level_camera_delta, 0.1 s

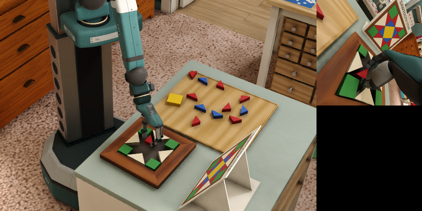R 15 1309 1351, -16 97 -18, 67 -2 -75, 34, tips 15 22 124, 23 72 126, 6 72 125. Base. Camera 1352, 2 65 76, 100 -4 0

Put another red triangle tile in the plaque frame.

R501484488499509492526t500486501i501514500m500514501 B500500500
